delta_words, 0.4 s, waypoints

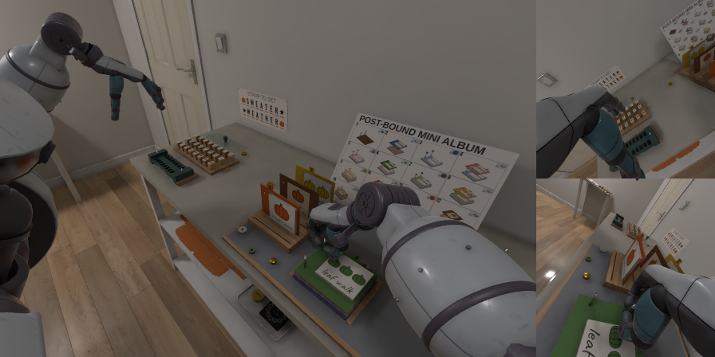R 128 527 467, -1 100 3, -47 -3 88, 3, tips 24 40 134, 27 71 136, 9 56 78. L -423 270 823, 0 100 0, -76 0 -65, 119, tips 21 14 152, 30 -130 154, 6 -130 154. Base. Camera 1353, -2 55 83, 100 3 0

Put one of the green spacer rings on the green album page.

R right 0 open 1t500498500i500501500m500500500 L right 0 B500500500
